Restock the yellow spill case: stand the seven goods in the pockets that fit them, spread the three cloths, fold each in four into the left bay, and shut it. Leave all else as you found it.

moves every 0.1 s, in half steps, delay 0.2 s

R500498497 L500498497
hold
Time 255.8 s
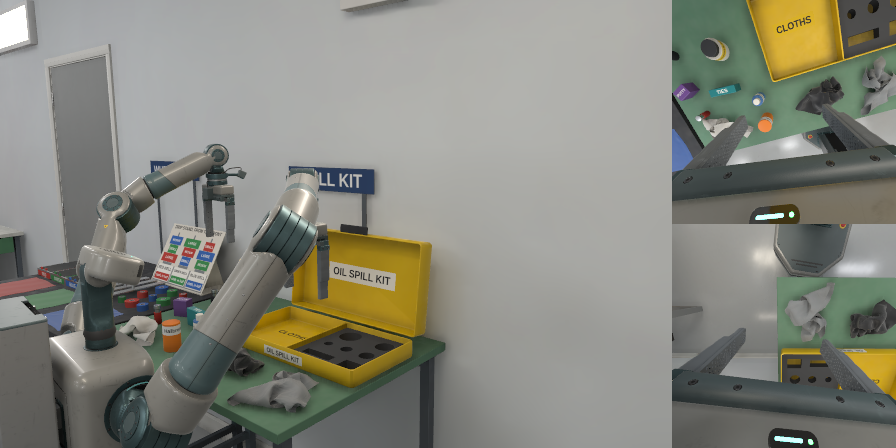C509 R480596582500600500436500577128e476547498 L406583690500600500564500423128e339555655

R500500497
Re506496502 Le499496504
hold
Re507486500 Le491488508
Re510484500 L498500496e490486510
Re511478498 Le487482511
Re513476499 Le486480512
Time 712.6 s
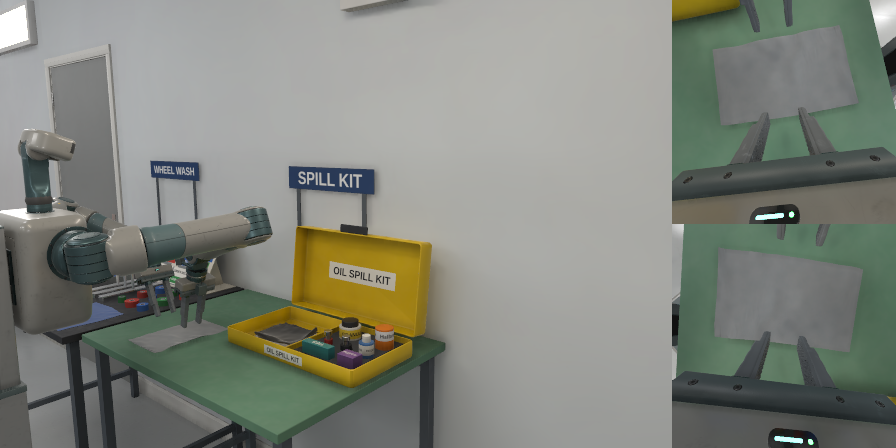C509 R374660708481597517568500574046e440563637 L344660736531591472432500427050e244568762

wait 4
R501498496 L501498496
L504498495
hold
hold
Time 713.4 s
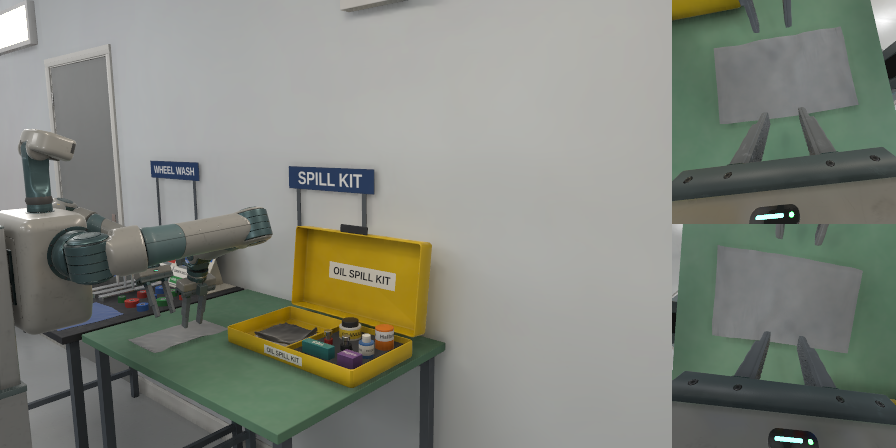C509 R374660708481597517567500574046e440563637 L343660736532591472433500426050e243569762

hold
hold
R500504497 L502502494500500500504
R498512499 L507510490500500500512
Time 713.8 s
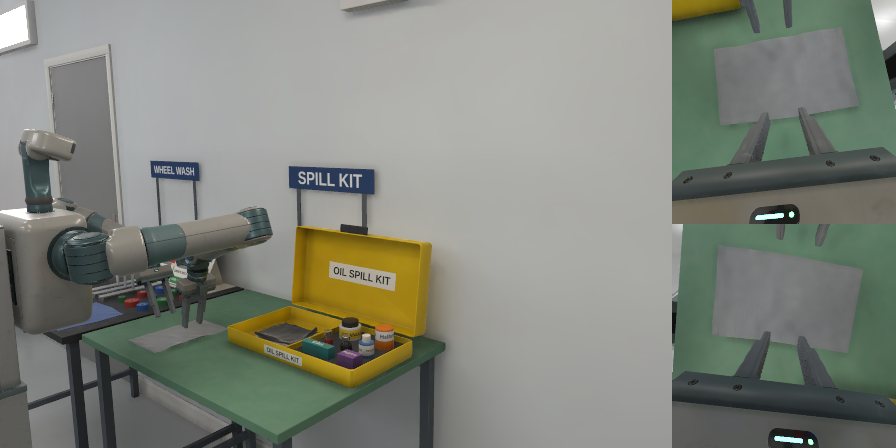C509 R374660708481597517567500574046e440563637 L344660736532591472433500426050e243569762

R494524501 L513522485
R493534502 L519532481500500500508
R492540504 L521538478
R492540504 L521538478
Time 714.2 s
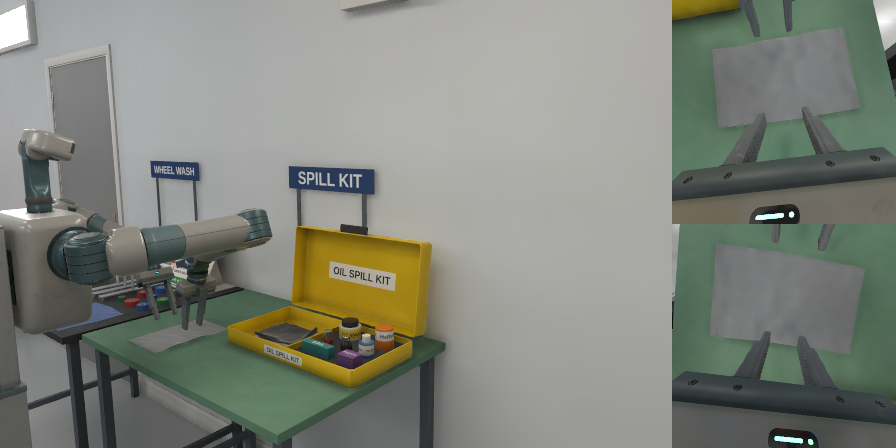C509 R374663708481597517567500574046e440565637 L345663734532591472433500426070e245569762

R492534504 L517532480
R494528501 L511524486
R497520500 L507518490
R498516499 L505514494500500500503
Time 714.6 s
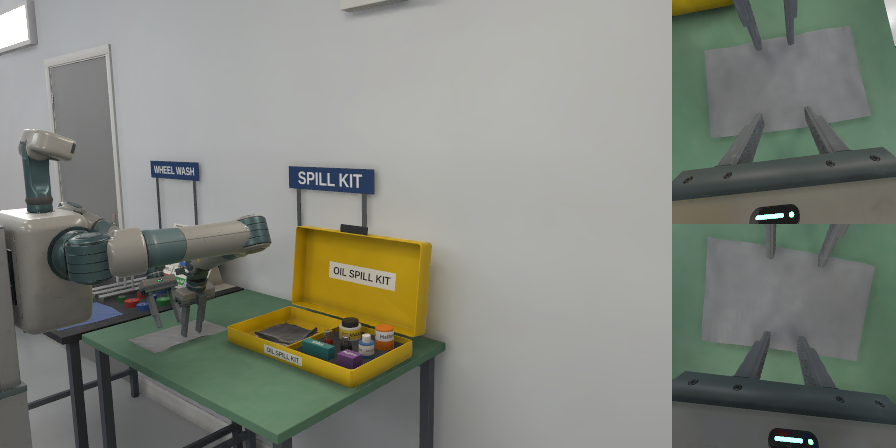C509 R373669709481597517567500574046e438570640 L348669731531591472433500426070e250573763

R500514497e496510505 L504512495
R500512497e496506502 L504510495e513500502
L501506496e512500501
hold
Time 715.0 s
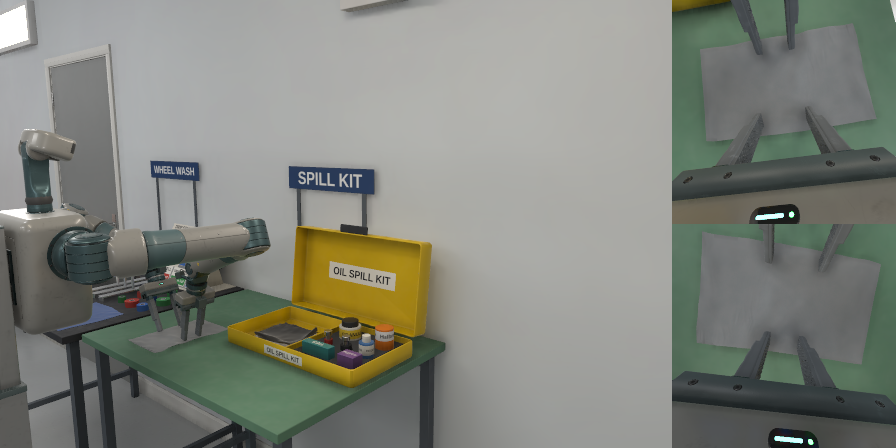C509 R372672709481597517567500574046e438572640 L349672731531591471433500426073e252574763

R500500497 L500500497502500501497
L500500497
hold
hold
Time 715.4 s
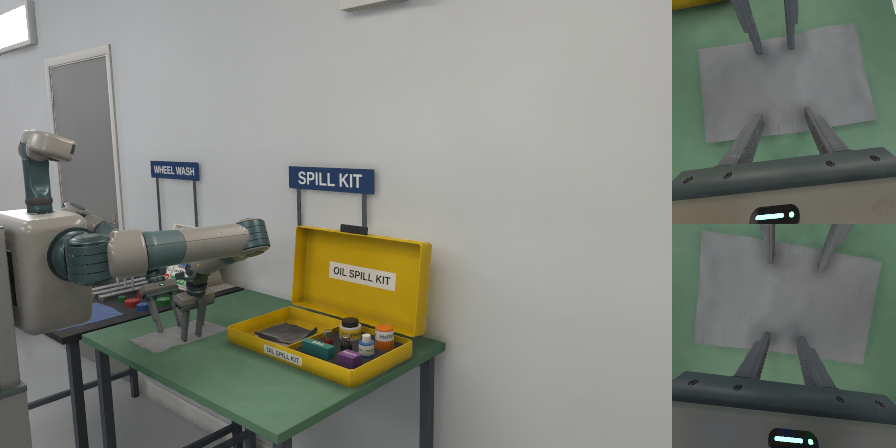C509 R372673709481597517567500574046e438572641 L349672730531591472433500426070e252574763

hold
hold
R500500497500500500497 L500500497500500500494
hold
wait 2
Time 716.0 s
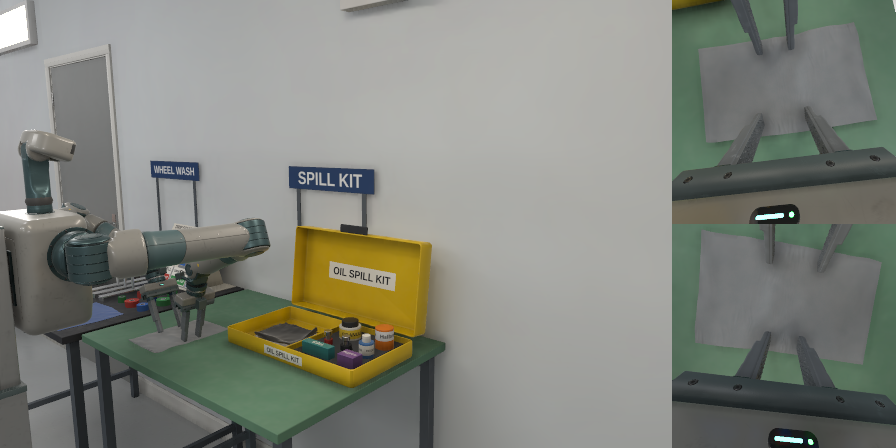C509 R372673709481597517567500574044e438572641 L349672730531591472433500426065e253574763

R500500497502500501495 L500500497500500500492
hold
hold
R500500497500500500500
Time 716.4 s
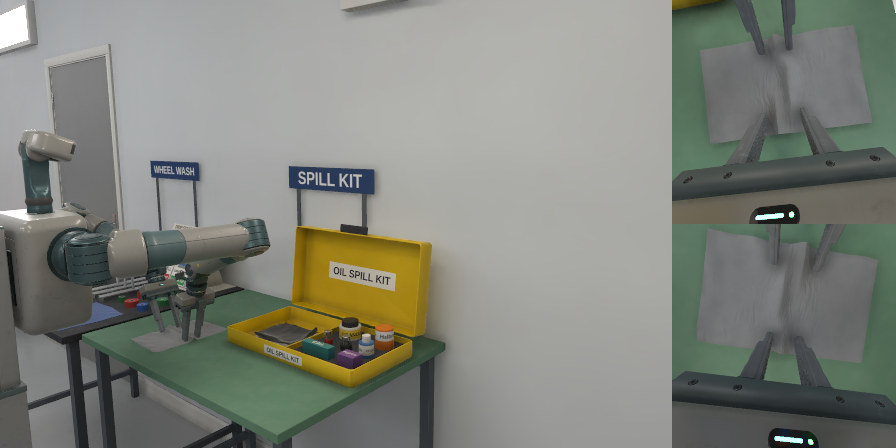C509 R372673709481597517567500574039e438572641 L349672730531591472433500426056e253574763

R500500497500500500496 L500500497500500500493
hold
R501500498500500500495 L500500497500500500492
hold
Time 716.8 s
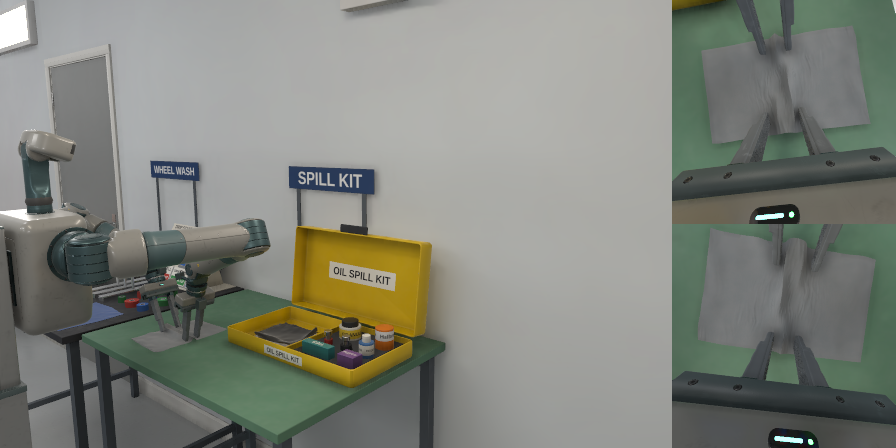C509 R372673709480597517567500574035e438572641 L349672730531591472433500426049e253574763

R501500498500500500496 L500500497500500500493
hold
R500500497500500500496 L500500497500500500492
hold
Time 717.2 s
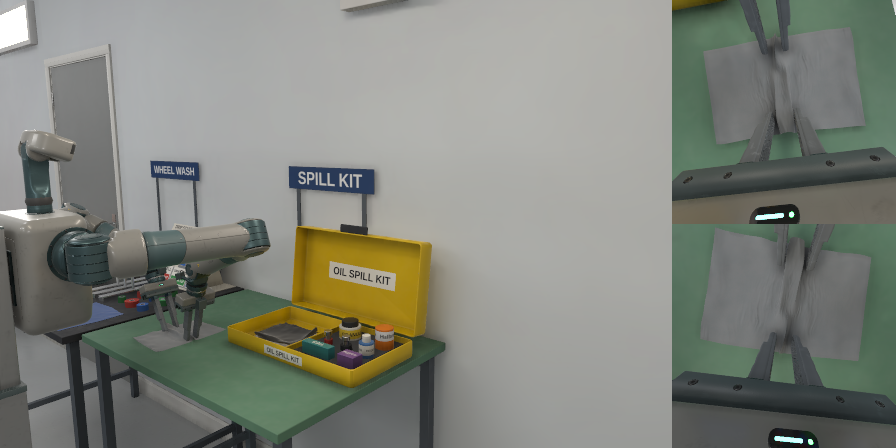C509 R372673710480597517567500574026e438572641 L349672730531591472433500426034e252574763

R500500497500500500495 L500500497500500500493
hold
R500500497501500498496 L500500497502500501492
hold
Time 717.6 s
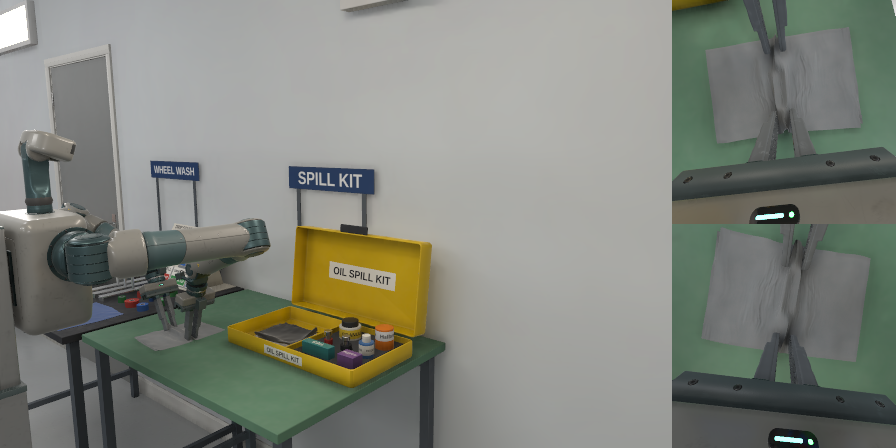C509 R372673710480597517567500574017e438572641 L349672730531591471433500426020e252574763

hold
R501500498500500500500
hold
R500500497500500500493 L500500497500500500494
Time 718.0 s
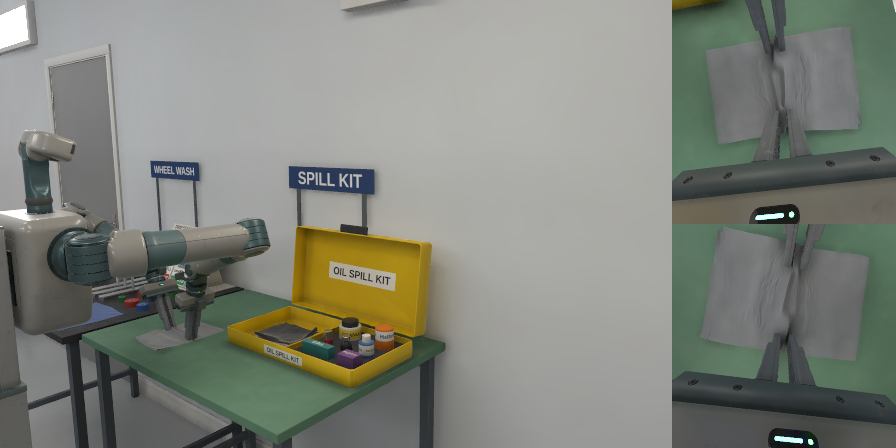C509 R372673709481597518567499574013e438572641 L349672730531591472433500426012e253574763

R500500497500500500493 L500500497500500500494
hold
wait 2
R500500497500500500490
hold
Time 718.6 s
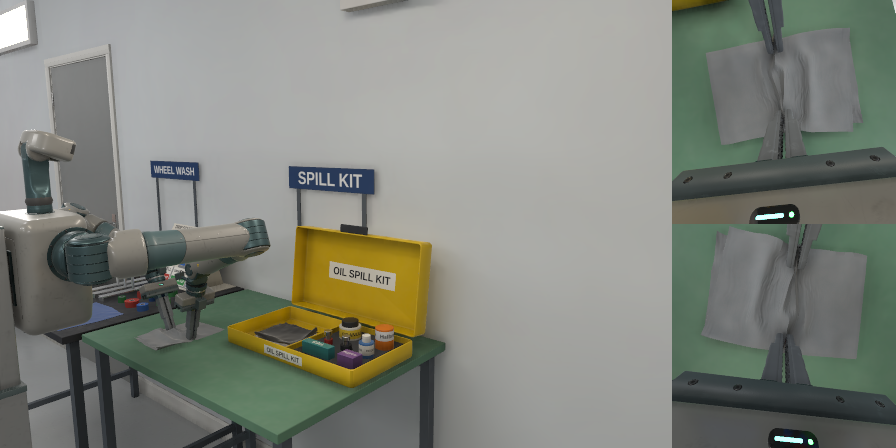C509 R372673710481597517567500574006e438572641 L349672730531591472433500426005e253574763

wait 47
R502492497 L500494497
R502482497 L500482497500498500500
R502462497 L500462497
R502442497501500498500 L501444498
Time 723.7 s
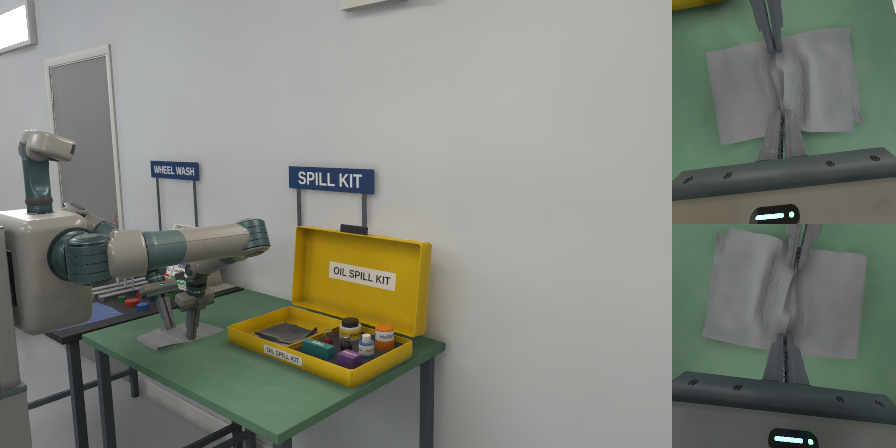C509 R372673710481597517567500574004e438572641 L349672730531591472433500426005e253574763

R502426497 L501428498503500500500
R502420497501502498500e503446490 L501420498e490460500
R502418497501502498500e503444490 L501418498501500498500e488458496
R501416498e500442490 L501418498501498498500
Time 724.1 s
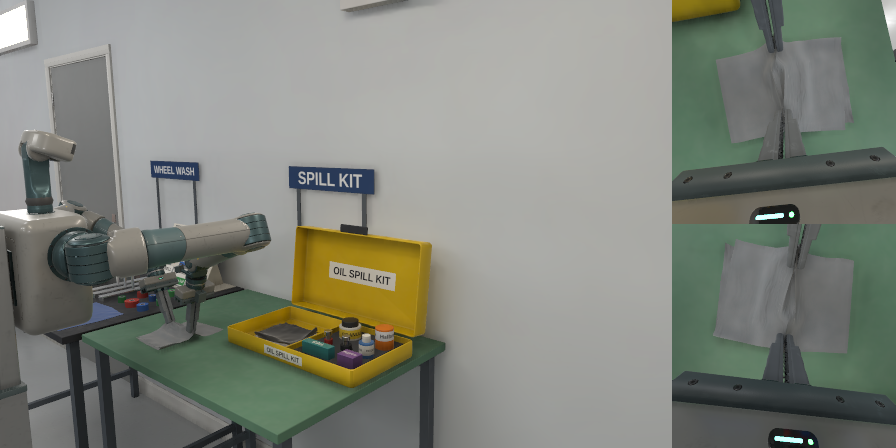C509 R373665710481597518567499574004e438567639 L349665731532591472434501425004e250571763

R504418498501500498500 L501418498
R506418499501500498500 L503418500
R511420496 L510420497503500500500
R519424494501502498500 L518424496
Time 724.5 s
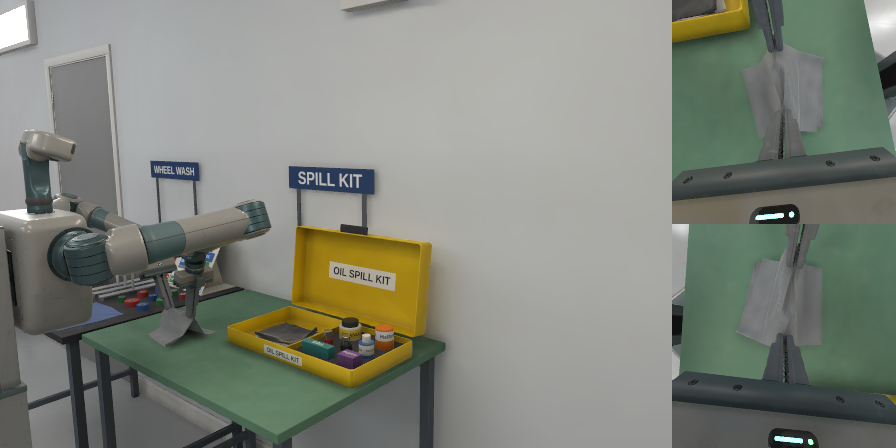C509 R373652710482597519567498574004e439557637 L350651731533591473434502425004e248564762

R533428492504502498500 L532430494504498498500
R547432490505502496500 L546432492504498498500e537460500
R567438487505502496500 L564436487505496496500
R579442486505502494500 L578440485505496496500
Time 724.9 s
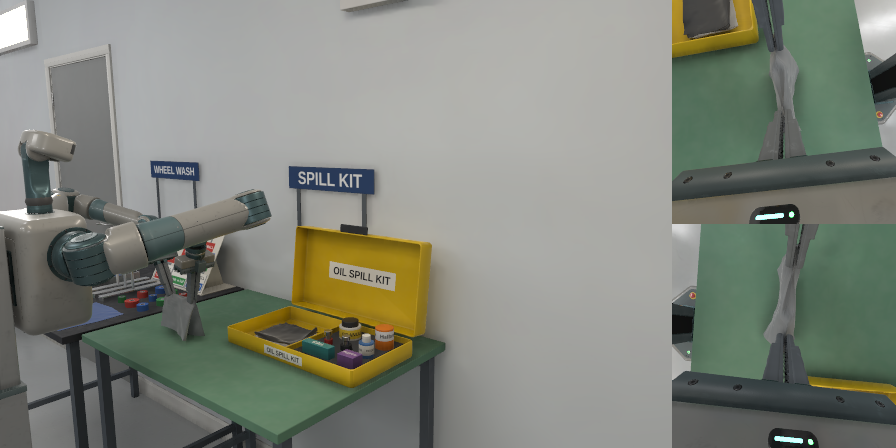C509 R376639709483596520568496574004e440550633 L352639731534591475434503425004e248558762

R589444484505502494500e526472437 L588444485506496495500
R591446485505502494500 L591446488506498495500
R593448484506502495500 L591448488506498495500
R595452486506502495500 L594452487506496495500
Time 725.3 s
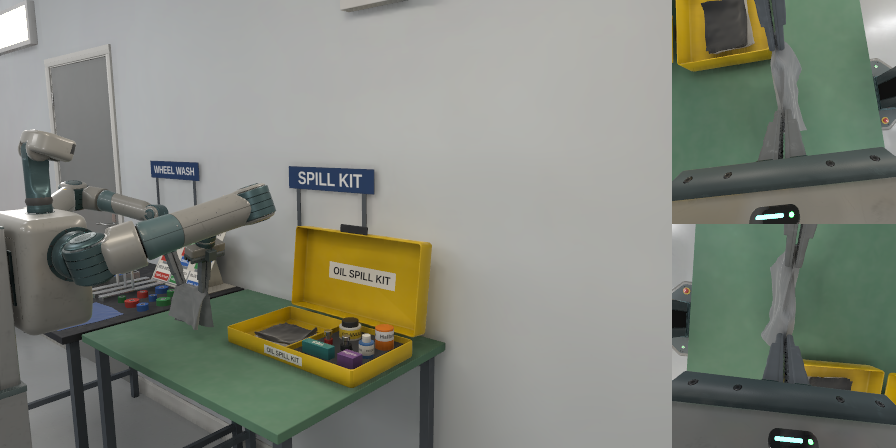C509 R387629708486596523568492573004e444545624 L364629729536591478436507423004e258552762

R597460487505502494500 L596458488505496494500e588474488
R598466488505502494500 L597466490505496494500e591474485
R600474492505502494500 L599474494506496495500e592482483
R600482492 L601482495e595492483
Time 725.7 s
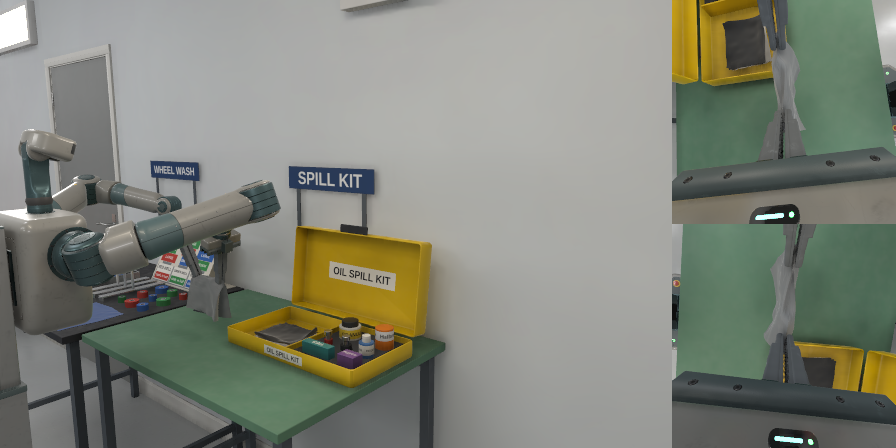C509 R403622706489596527569488572004e448543613 L379622727539590481437511423004e271547760

R604488494504502495500 L602490496505498496500e597500480
R605494495504502495500 L604494497504498495500e597502477
R605496495505504494500 L606498498505496494500e596508474
R605498495 L606498498506496495500e596510471
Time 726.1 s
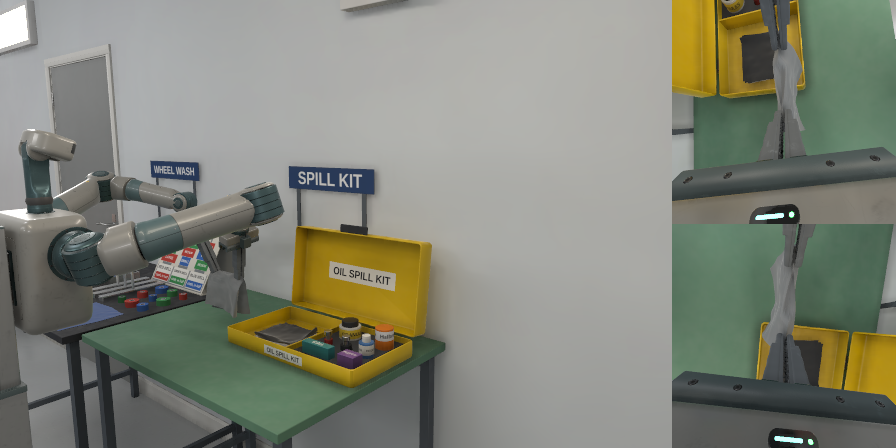C509 R419618705491595529569485571004e451544604 L396618726541590484439514422004e286544757

R605498495506502495500 L604500497e595516468
R605498495 L604498500505498496500e596516464
R607498497505502496500 L604500500505496496500
R606498498504502495500 L604500500506496495500
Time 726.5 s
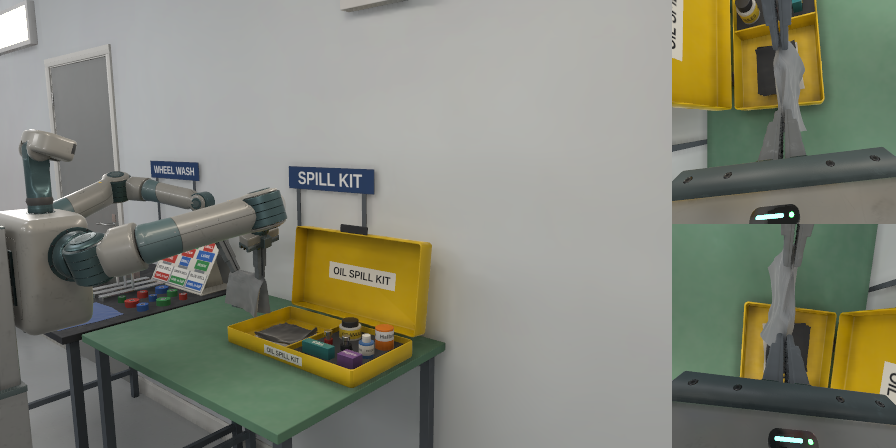C509 R437618704494595531569482570004e453547599 L413618725543589486440517422004e302545752

R606498498505504494500 L604500500
R602498496 L602498500505498494500
R595498496505502494500 L594498500505498494500
R582496496 L582500500e576522451
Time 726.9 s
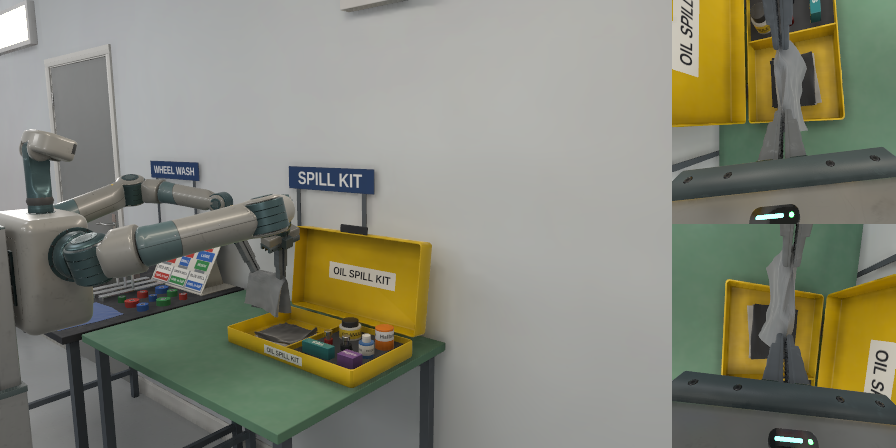C509 R455618704495594534569479569004e455550596 L431618725545589489442520421004e317547746

R561496498504502495500 L560498502505496496500e560518459
R540496500 L539498501e543512469
R520498500 L519498501e526512482
R507496500 Le514510491
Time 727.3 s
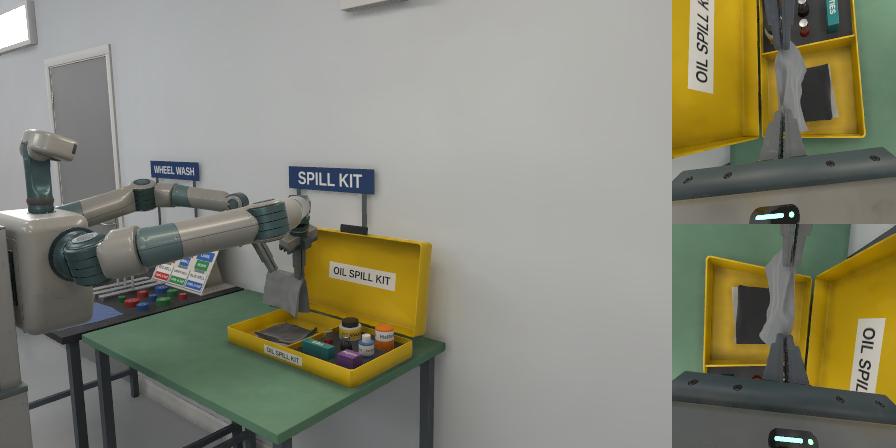C509 R470618703497593536569476568004e456553595 L446618724547588491443522421004e329550738

hold
hold
hold
hold
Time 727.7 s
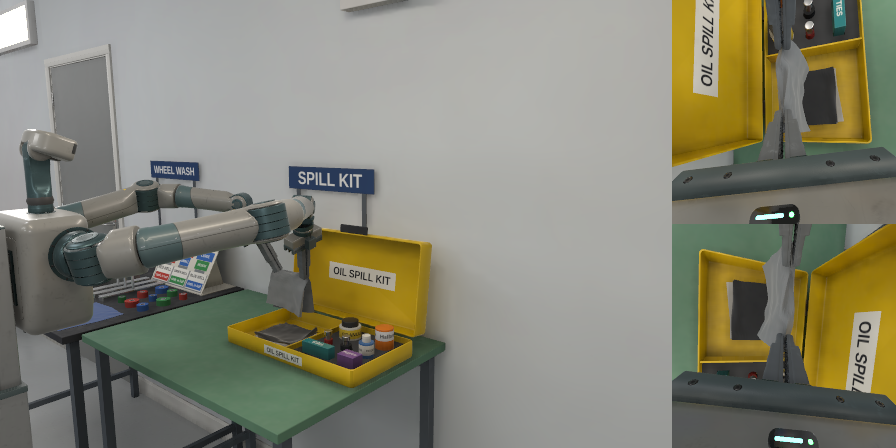C509 R472618703498593536570475567004e456553595 L449618724547588492444523421004e331551736

hold
hold
hold
hold
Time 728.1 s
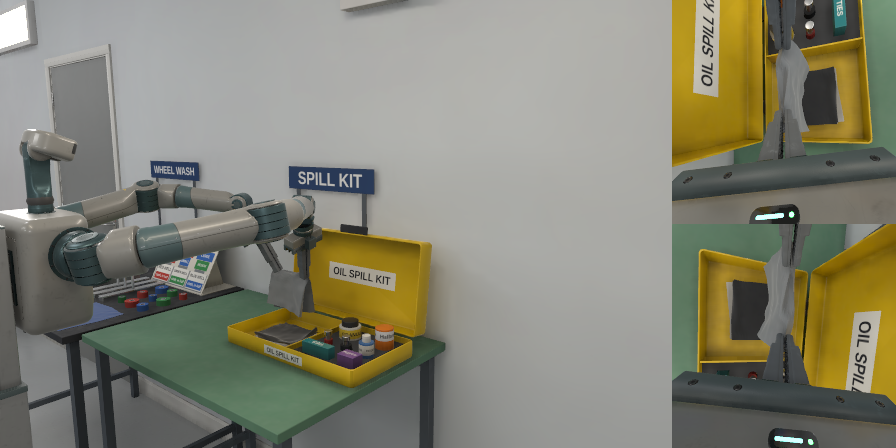C509 R472618703498593536570475567004e456553595 L449618724547588492444523421004e331551736

hold
hold
hold
hold
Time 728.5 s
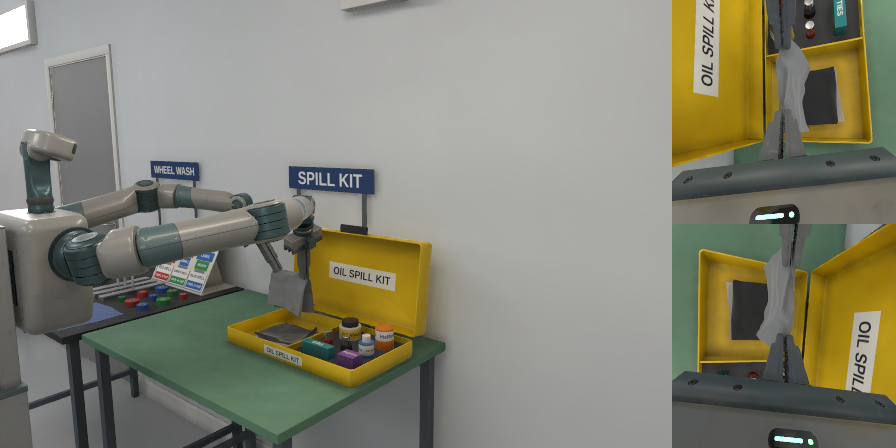C509 R472618703498593536570475567004e456553595 L449618724547588492444523421004e331551736

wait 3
R502502504 L501502506
R510508510501500498500 L507508510501500498500
R523518522504502495500 L521520523502498497500
R535528533505502494500 L532528534506498495500
R542536541506502492500e494528545 L541538542506496495500
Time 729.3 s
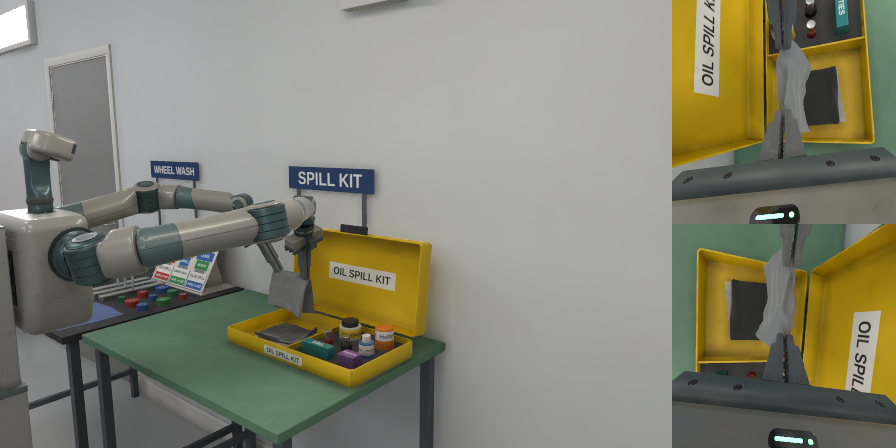C509 R474619704498593537570475567004e456553596 L450619725548588492444524421004e332552736

R547544544508504493500e492528551 L546544546508496493500
R545546540e490530547 L544548542506496495500
R540548534506502495500e492538544 L537550537506496495500
R534550528505502494500 L530552530
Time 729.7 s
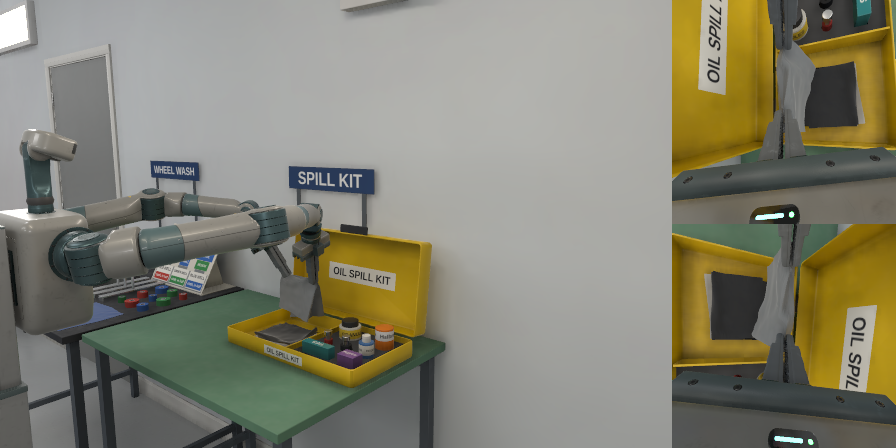C509 R481626711502592539570471566004e455557601 L457626732550586496446527421004e337558733

R527552520 L523552522
R511546506 L508546506504498498500
R492536487502502497500 L490536490e496516502
R475526469 L473526473502498497500e476494522
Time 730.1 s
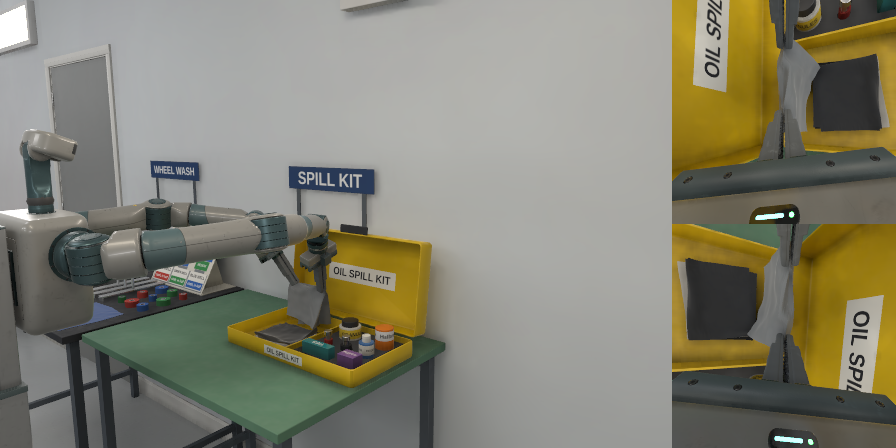C509 R487634715504591541569468564004e454563607 L463634737551586498447530421004e343567728

R462518460 L461518462502498497500
R457518454501500498500 L456518455
R457516454501500498500 L454518454
R457518454 L454520454
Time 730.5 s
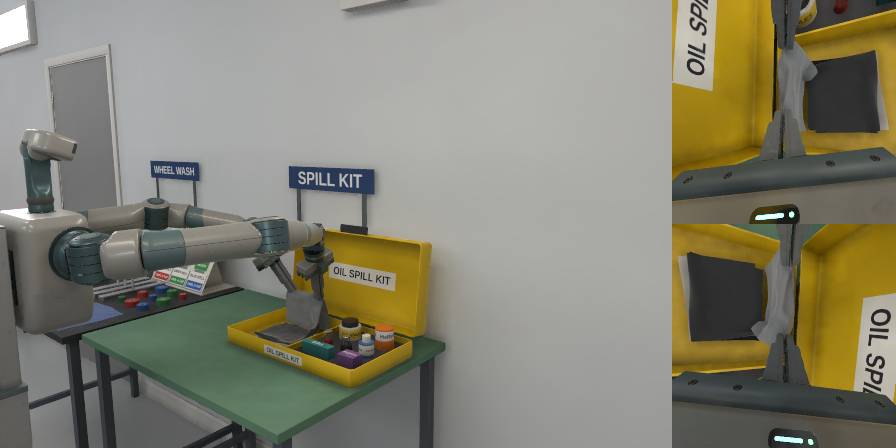C509 R483640711505590542569466563004e456564602 L460639733553585500448532420004e340566730

R457520454 L454520454500500500500
R457522454 L454524454e483484513
R459526455 L456526455
R460534456500500500500 L459534458500500500500
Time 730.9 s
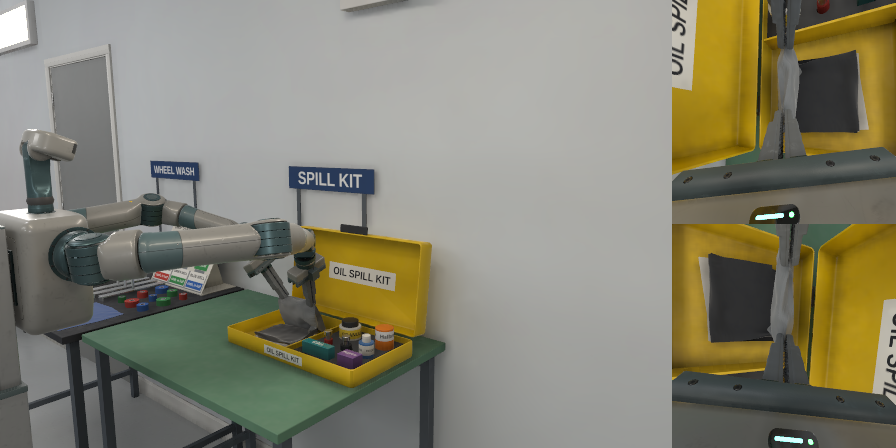C509 R477643704506590543569465563004e457564593 L453643725553585500449532420004e335563735

R464542458501500498500 L461542462
R464546461 L463546463501498498500
R464548461 L462548464
R466546462501502498500e502514477 L463548463
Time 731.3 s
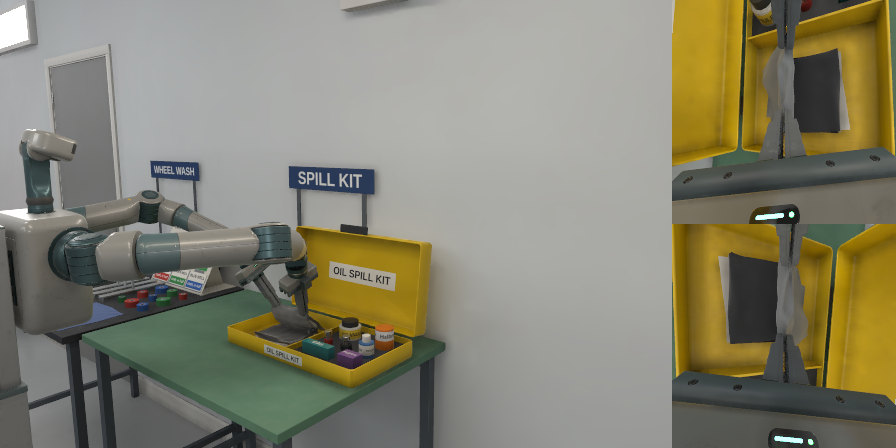C509 R471649697506590543569465563004e458566586 L447649718554584500449533420004e333561737

R466546462 L464546464e504512498
R469540467 L467542468502500501500e504514498
R473536470 L471536471e504514498
R474534471 L472534474
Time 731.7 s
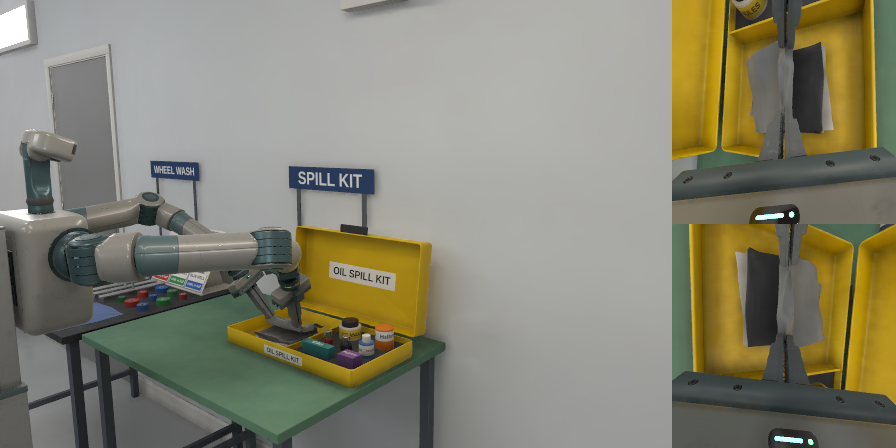C509 R465657691507589544569464562004e459568581 L442657713554584501450534420004e332562737

R475532474 L473532475
R478526479 L478526479
R481520481 L480520483
L486512489
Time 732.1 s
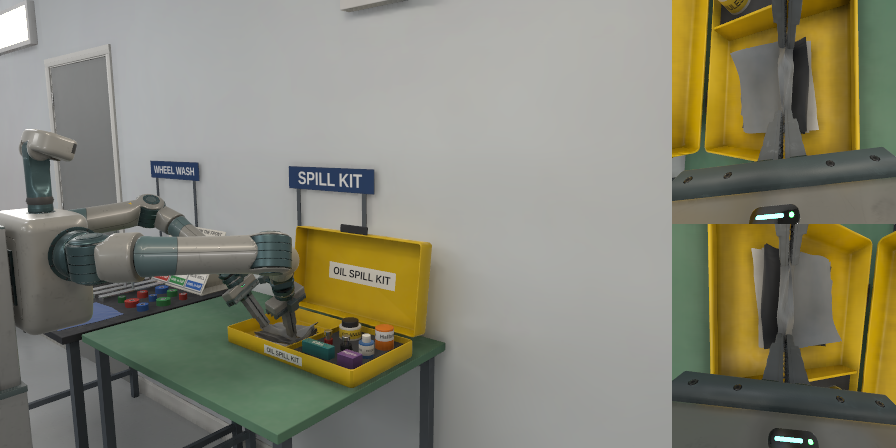C509 R462663687507589544569464562004e459570578 L438663708554584502450534421004e333565738

R493504492
hold
L496498499
hold
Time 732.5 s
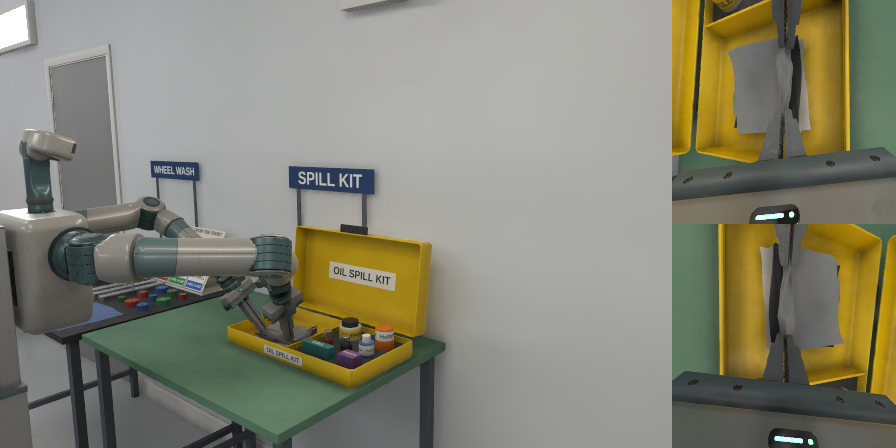C509 R460665685507589544569464562004e459572577 L436665707554584502450534421004e332567738

hold
R498496499500500500515
hold
hold
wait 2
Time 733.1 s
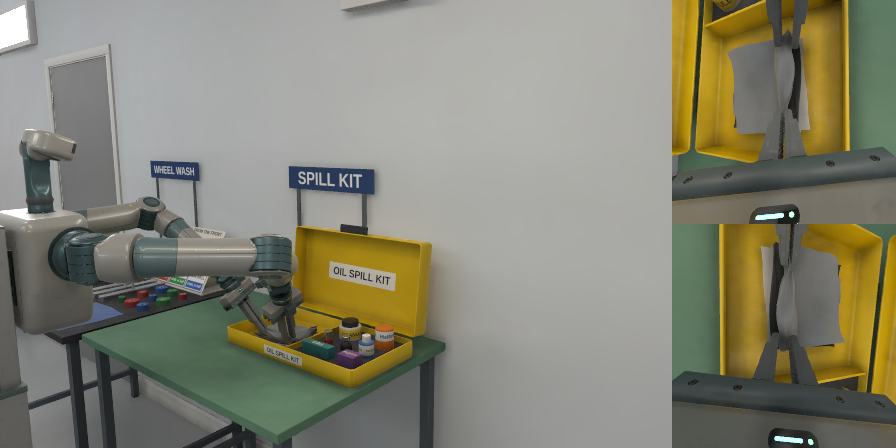C509 R460665685507589544569464562019e459572577 L436665707554584502450534420004e332567738

hold
hold
hold
R497498500
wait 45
R493498502
hold
hold
hold
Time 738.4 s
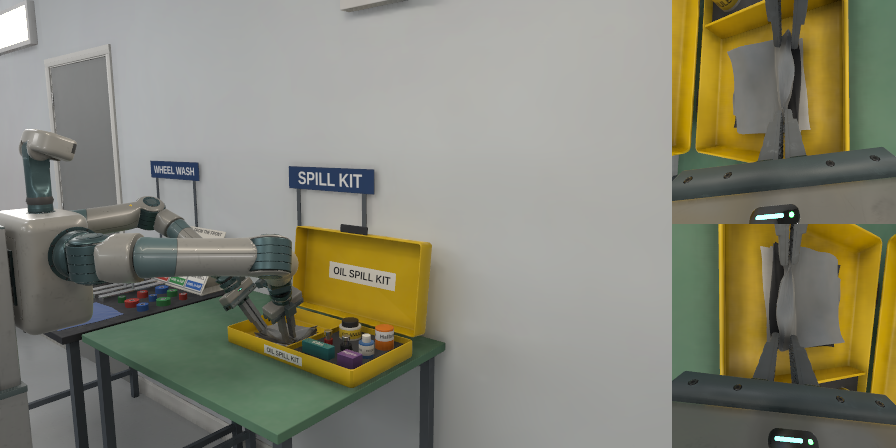C509 R460665685507589544569464562019e459572577 L436665707554584502450534421004e332567738

hold
R495490496
R496480492
R493460485
R494448481500504500500
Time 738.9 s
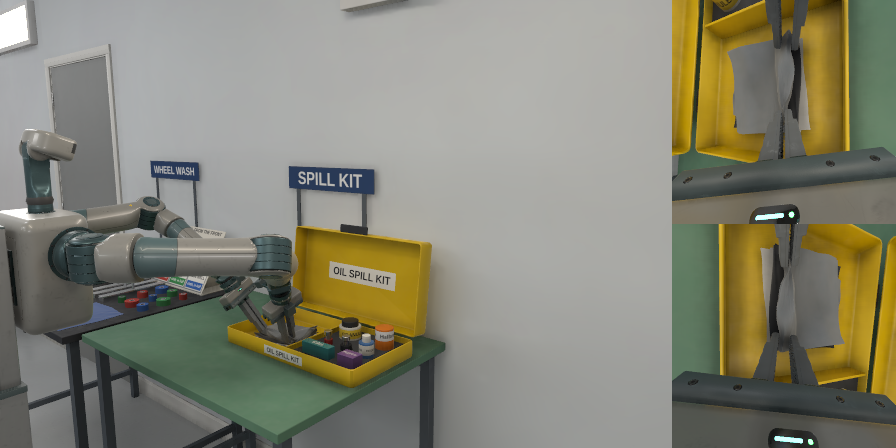C509 R460665685507589544569464562019e459572577 L436665707554584502450534421004e332567738

R499448492498512503500
R504458508495522506503
R511470528494532511500
R515480541492540514500
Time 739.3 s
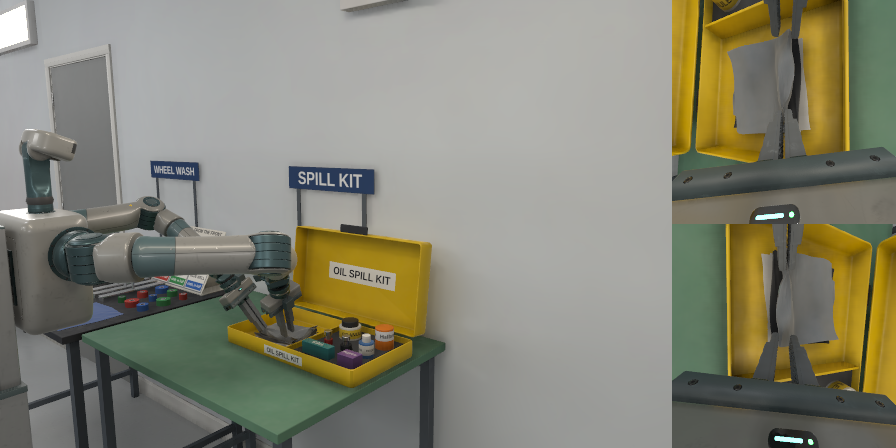C509 R459658683508590544571464561019e459569573 L436665707554584502450534421004e332567738

R517486547492544514500
R517486547494546515503
R516488549494546515500e491488576
R516488549494546515500e489488579
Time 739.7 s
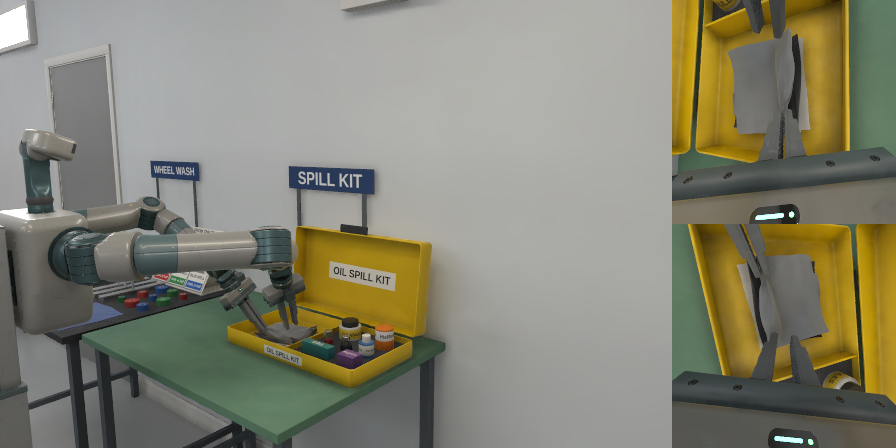C509 R462655689509592539584472546022e459567581 L436665707554584502450534420004e332567738

R518488550492546514500e487492582
R518486550492546514503
R518488550492546514500
R516488549494546515500
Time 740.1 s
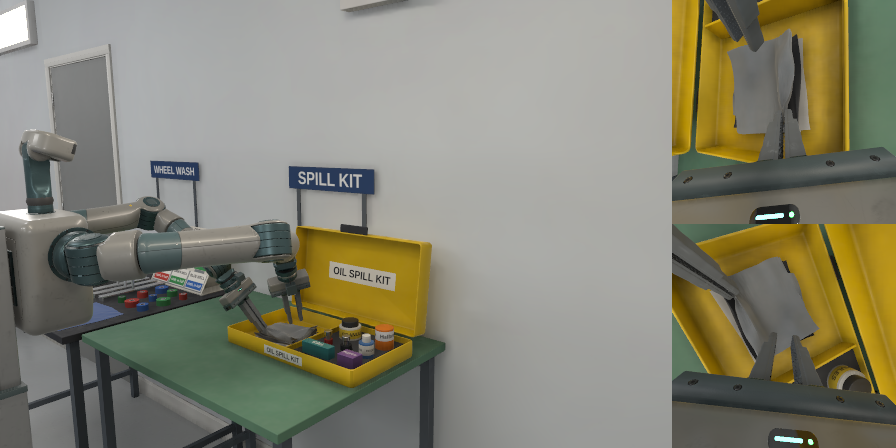C509 R465653697510594533595482524025e457565593 L436665707554584502450534421004e332567738

R516488549494546515500
R513490549495546514503
R506494552494546511500
R499500552493544510500
